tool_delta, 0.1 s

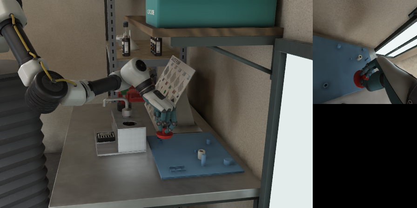R 29 410 1072, 0 100 0, 90 0 -44, 7, tips 14 35 124, 25 56 126, 6 59 125, -10 40 60, -21 40 54. Base. Camera 517, 0 29 96, 100 0 0

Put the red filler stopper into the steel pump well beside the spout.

R511465464500500499493t503516495i498491497m500494497r500501497l500501499 B500500500
